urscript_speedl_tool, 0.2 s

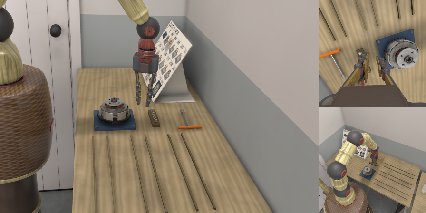R -26 616 1313, -2 100 1, -100 -2 8, 22. Base. Camera 1544, 3 44 90, 100 -6 0

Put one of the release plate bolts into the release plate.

speedl(in_tool([0.022, -0.151, 0.106, 0.01, 0.01, -0.70]), a=5)
rq_move(213)
set_base([0.000, 0.000, 0.00])
